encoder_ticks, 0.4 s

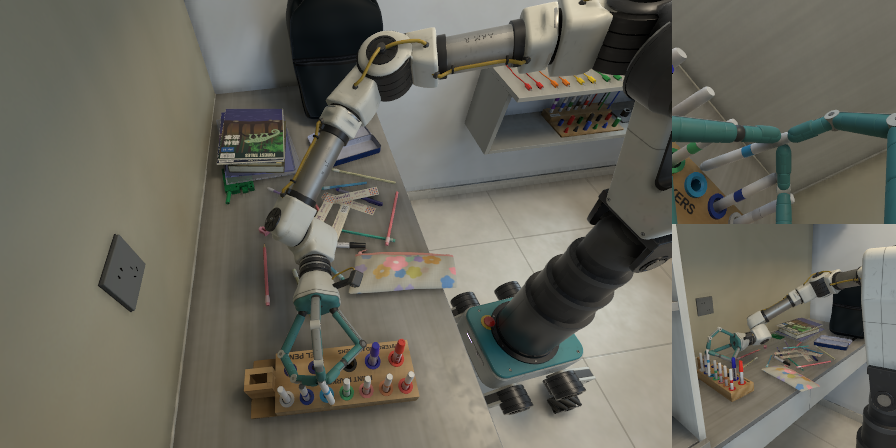R joints 83 27 -113 69 -147 -47 -72, 632 139 145, 14 99 2, 86 -13 49, 9, tips 0 -10 167, 9 5 167, -11 6 167. Torso joints 309. Base. Camera 622 250 697, -12 -60 -79, -97 23 -3
2991,2351,767,2835,379,1517,1224,9,0,-10,167,9,5,167,-11,6,167,309,0,0,2048

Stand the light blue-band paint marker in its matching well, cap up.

3055,2353,723,2886,348,1592,1221,6,0,-9,167,9,5,167,-8,4,166,309,0,0,2048
